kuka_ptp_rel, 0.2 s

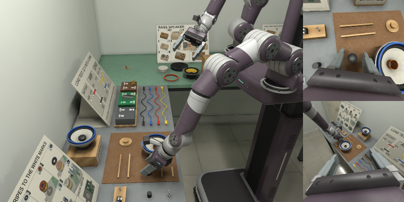R joints 6 -17 30 143 119 43 8, 369 -85 380, 65 54 -54, 73 -64 23, 94. L joints 17 63 34 60 103 24 41, 592 261 36, 53 -25 -81, -41 -91 1, 55. Torso joints 817. Base. Camera 648 960 788, -10 -84 -53, -99 13 -2

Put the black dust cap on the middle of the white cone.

R: PTP_REL {A1 0.04, A2 -0.04, A3 0.00, A4 0.05, A5 -0.02, A6 0.03, A7 -0.02}
L: PTP_REL {A1 -0.04, A2 1.32, A3 0.58, A4 -1.60, A5 1.13, A6 -0.03, A7 -1.26}
L: GRIP(47.6)
